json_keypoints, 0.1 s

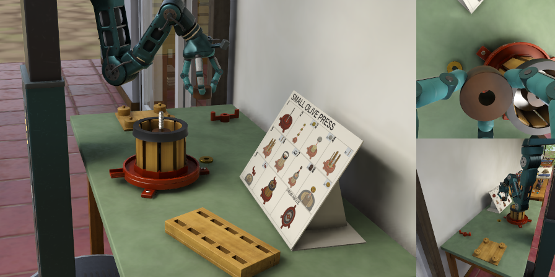R 317 -215 251, 4 -28 -96, -99 -13 0, 46, tips 0 -30 152, 27 15 152, -28 16 152. Base. Camera -247 -1801 723, 32 88 -35, 94 -34 3
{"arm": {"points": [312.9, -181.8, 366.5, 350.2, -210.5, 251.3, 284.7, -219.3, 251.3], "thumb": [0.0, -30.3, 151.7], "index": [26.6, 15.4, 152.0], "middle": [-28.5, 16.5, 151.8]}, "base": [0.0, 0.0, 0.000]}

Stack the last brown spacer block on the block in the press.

{"arm": {"points": [312.7, -181.6, 367.1, 342.7, -211.4, 251.9, 291.8, -218.2, 251.9], "thumb": [0.0, -15.3, 146.4], "index": [6.6, 6.4, 145.0], "middle": [-8.5, 3.5, 142.8]}, "base": [-3.9, 0.0, 0.000]}
